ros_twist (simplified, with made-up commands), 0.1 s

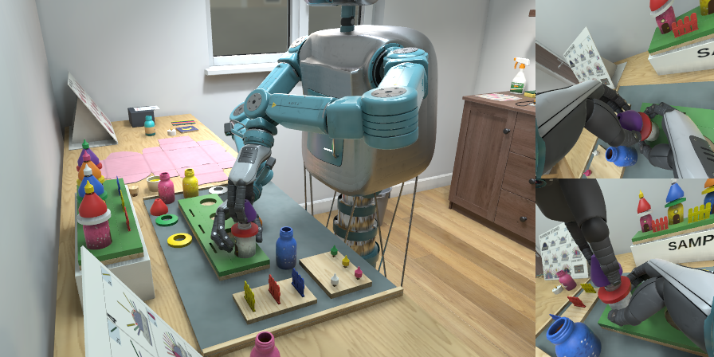R 492 273 62, 0 87 -50, 100 0 0, 50, tips 15 15 124, 21 79 125, 4 80 125. L 491 275 132, 1 0 -100, -65 -76 -1, 41, tips 15 -15 125, 21 -71 125, 4 -71 125. Base. Camera 753 1012 520, -37 -85 -37, -92 40 -1

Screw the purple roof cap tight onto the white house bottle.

right_twist: {linear: {x: 0.000, y: 0.000, z: 0.000}, angular: {x: 0.00, y: 0.00, z: 0.00}}
right_gripper: {position: 0.050}
right_thumb: {thumb_x: 0.000, thumb_y: 0.000, thumb_z: 0.000}
right_index: {index_x: 0.000, index_y: 0.000, index_z: 0.000}
right_middle: {middle_x: 0.000, middle_y: 0.000, middle_z: 0.000}
left_twist: {linear: {x: 0.007, y: 0.000, z: -0.022}, angular: {x: -0.06, y: -0.12, z: 0.01}}
left_gripper: {position: 0.026}
left_thumb: {thumb_x: 0.000, thumb_y: -0.010, thumb_z: 0.000}
left_index: {index_x: 0.000, index_y: 0.000, index_z: 0.000}
left_middle: {middle_x: 0.000, middle_y: 0.000, middle_z: 0.000}
cmd_vel: {linear: {x: 0.000, y: 0.000}, angular: {z: 0.00}}
